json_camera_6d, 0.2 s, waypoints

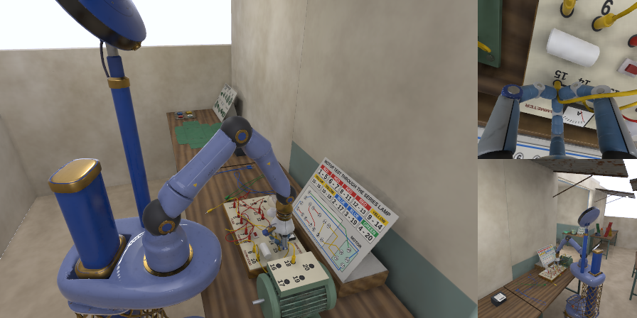R 170 350 1100, -1 88 47, -11 -47 88, 2, tips 0 -10 132, 8 6 132, -6 4 131. Base. Camera 909, 1 -88 -48
{"arm": {"position": [0.170, 0.350, 1.100], "rotation": [-0.994, 0.046, -0.101, -0.111, -0.471, 0.875], "gripper": 0.002, "thumb": [0.000, -0.010, 0.132], "index": [0.008, 0.006, 0.132], "middle": [-0.006, 0.004, 0.131]}, "base": [0.000, 0.000, 0.000]}

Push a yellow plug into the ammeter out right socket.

{"arm": {"position": [0.169, 0.350, 1.100], "rotation": [-0.994, 0.043, -0.102, -0.110, -0.474, 0.873], "gripper": 0.000, "thumb": [0.000, -0.012, 0.130], "index": [0.006, 0.003, 0.127], "middle": [-0.006, 0.004, 0.127]}, "base": [0.000, 0.000, 0.000]}
